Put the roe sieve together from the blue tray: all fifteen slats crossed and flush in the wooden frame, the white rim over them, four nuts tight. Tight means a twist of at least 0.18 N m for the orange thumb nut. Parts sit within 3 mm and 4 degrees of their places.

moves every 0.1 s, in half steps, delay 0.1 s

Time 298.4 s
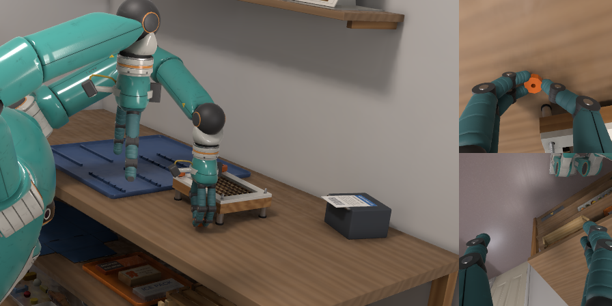C515 R468591560500600500480499598126t500425646i512574647m488574647e415561516 L499649663501600500465500594014t500516644i512485646m488484646e453571718

L500442500
L500440500
L504442502
L521452517
L540462532
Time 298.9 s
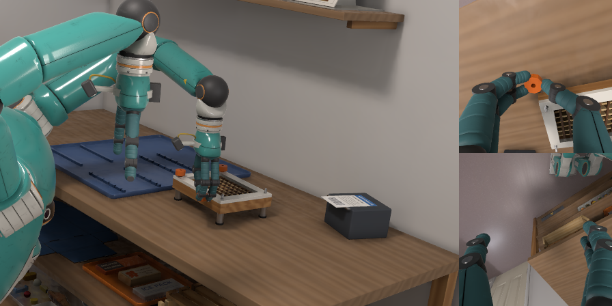C515 R468591560500600500480499598126t500425646i512574647m488574647e415561516 L499634663501600500465500594014t500516644i512485646m488484646e450566718

L557478547
L565490552
L555500545
L536504530
L517504515
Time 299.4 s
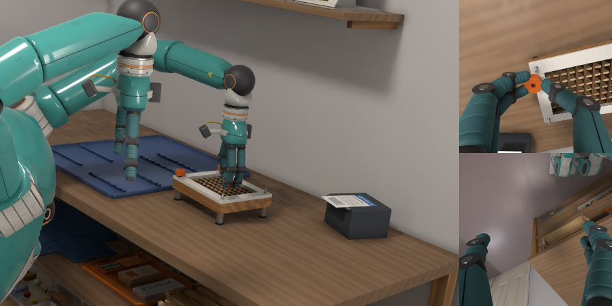C515 R468591560500600500480499598126t500425646i512574647m488574647e415561516 L514630675500600500465500594014t500515644i512485646m488484646e452569718

hold
hold
Lm500527487
L500500500500498500500
L494502496500488500500
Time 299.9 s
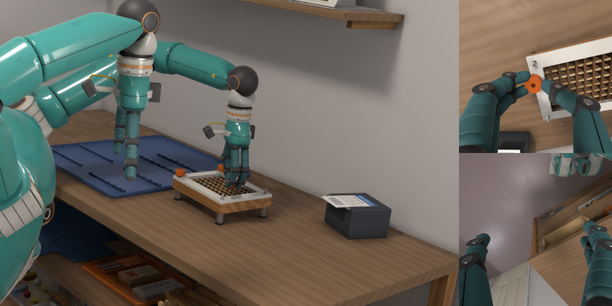C515 R468591560500600500480499598126t500425646i512574647m488574647e415561516 L515630676500600500465500594014t500516644i512485646m488484646e453570718

L486504493500476500500
L481504491500470500500e488484499
L482504493500470500500
L484506493500476500500
L490508497500482500500
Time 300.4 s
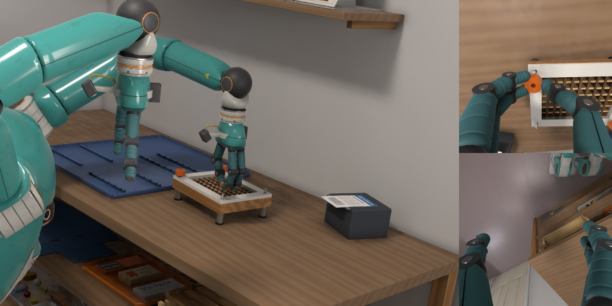C515 R468591560500600500480499598126t500425646i512574647m488574647e415561516 L511631674501600500444500583014t500516644i512485646m488484646e451568718

L494512498
L498516498
L500518500
L500518500
hold
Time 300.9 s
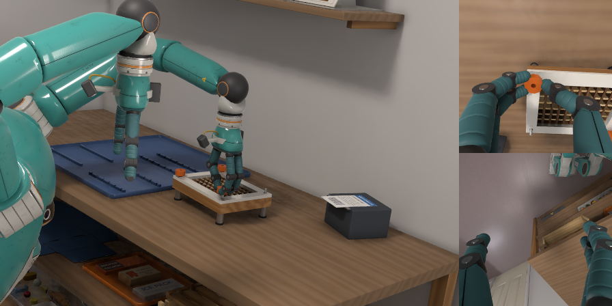C515 R468591560500600500480499598126t500425646i512574647m488574647e415561516 L510634674501600500440500580014t500516644i512485646m488484646e451568719

L502514502500500502500
hold
hold
L500502500
L502490502
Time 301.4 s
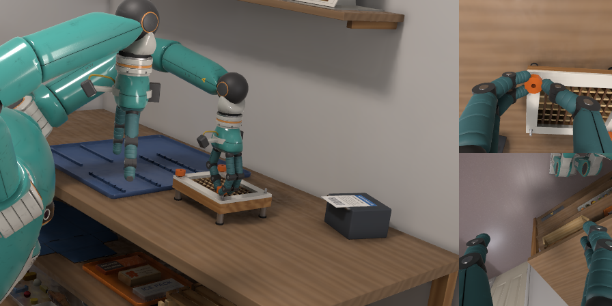C515 R468591560500600500480499598126t500425646i512574647m488574647e415561516 L510634674501600500439500580014t500516644i512485645m488484646e451568719

L508484506
L513478509
L517484513
L519492513
L511498509
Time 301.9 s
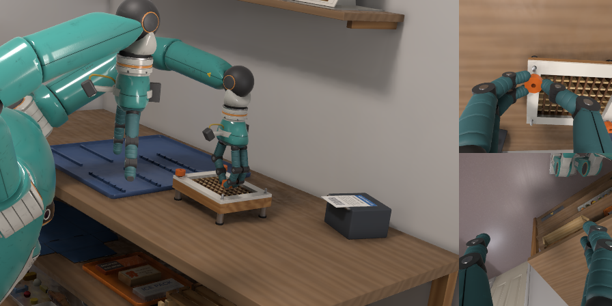C515 R468591560500600500480499598126t500425646i512574647m488574647e415561516 L513630676500600500440500580014t500516644i512485646m488484646e451568718

hold
hold
hold
L491502490500498500500
L481506483500496500500
